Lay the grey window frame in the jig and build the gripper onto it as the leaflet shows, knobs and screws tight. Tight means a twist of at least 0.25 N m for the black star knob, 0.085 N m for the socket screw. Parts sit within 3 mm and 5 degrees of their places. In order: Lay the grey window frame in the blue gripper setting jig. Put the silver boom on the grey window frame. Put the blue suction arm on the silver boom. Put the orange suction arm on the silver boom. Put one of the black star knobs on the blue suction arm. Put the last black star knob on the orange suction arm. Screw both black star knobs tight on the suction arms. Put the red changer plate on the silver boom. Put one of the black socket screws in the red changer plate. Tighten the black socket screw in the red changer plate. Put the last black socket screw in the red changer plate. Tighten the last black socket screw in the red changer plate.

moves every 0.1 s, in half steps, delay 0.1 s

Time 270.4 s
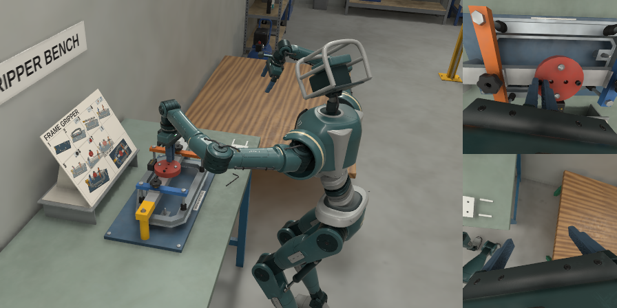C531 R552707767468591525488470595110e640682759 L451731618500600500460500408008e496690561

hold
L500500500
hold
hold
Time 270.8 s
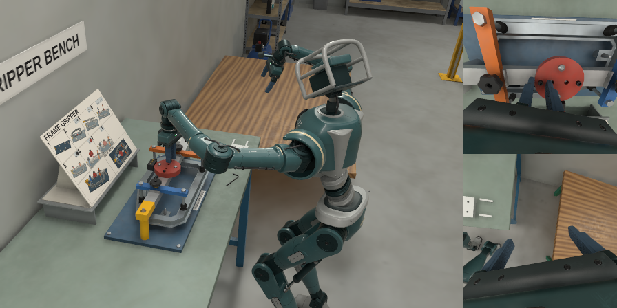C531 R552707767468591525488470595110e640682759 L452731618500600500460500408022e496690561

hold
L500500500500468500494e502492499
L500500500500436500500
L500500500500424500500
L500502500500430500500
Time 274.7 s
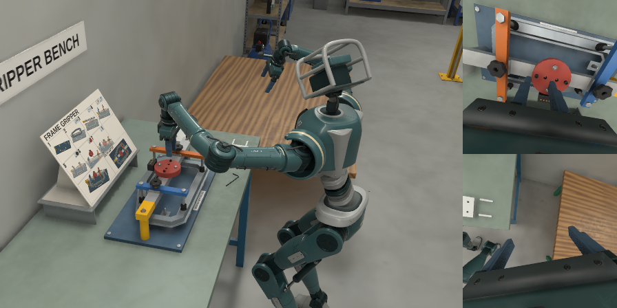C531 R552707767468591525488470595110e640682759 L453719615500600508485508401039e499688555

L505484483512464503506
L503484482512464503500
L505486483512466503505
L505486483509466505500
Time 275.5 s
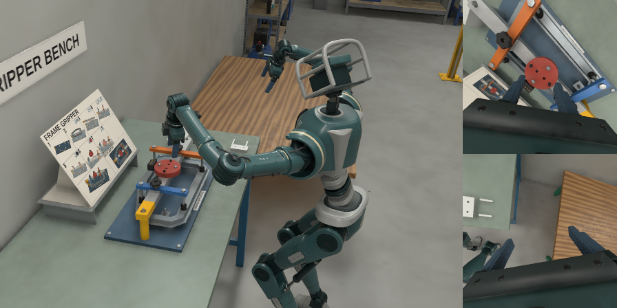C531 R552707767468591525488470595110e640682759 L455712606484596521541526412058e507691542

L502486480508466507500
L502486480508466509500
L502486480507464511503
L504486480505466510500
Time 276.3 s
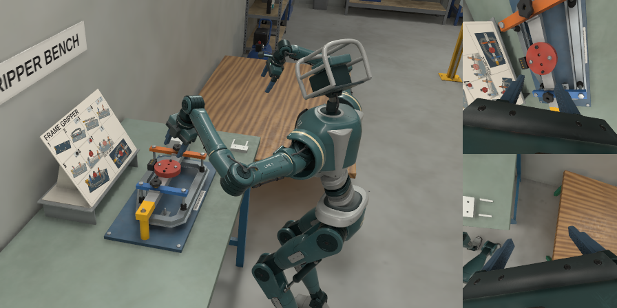C531 R552707767468591525488470595110e640682759 L456707598464591518571540442061e512694535

L501500498500498500500
hold
L500500500
hold
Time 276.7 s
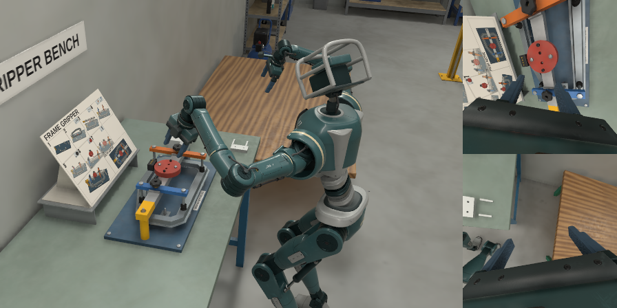C531 R552707767468591525488470595110e640682759 L456707598464591518571540442061e512694535

hold
hold
hold
hold
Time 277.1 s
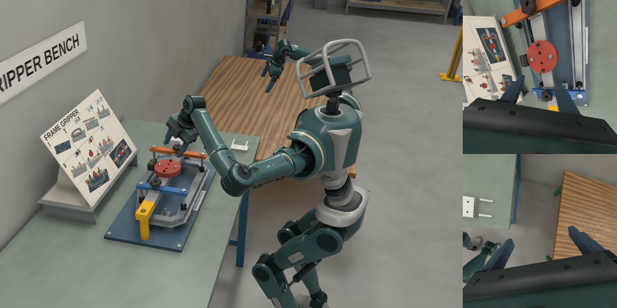C531 R552707767468591525488470595110e640682759 L456707598464591518571540442061e512694535

hold
hold
hold
hold
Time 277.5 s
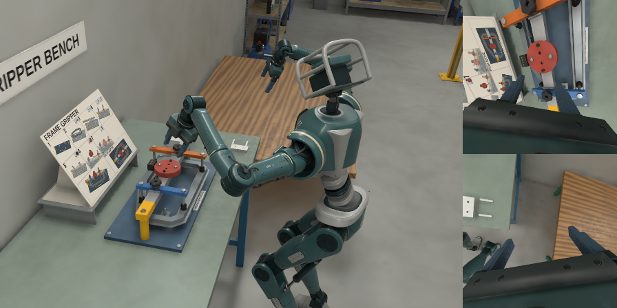C531 R552707767468591525488470595110e640682759 L456707598464591518571540442061e512694535

done
